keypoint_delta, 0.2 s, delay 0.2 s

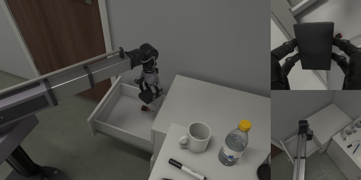R 46 838 796, 4 100 -5, -62 7 78, 66, tips 18 -43 147, 18 39 147, -18 40 146, -18 -42 147. Camera 1485, -3 71 70, 100 4 0

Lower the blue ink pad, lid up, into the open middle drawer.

R409500554509501528500499476t500508499i500483497m500483497r500521497
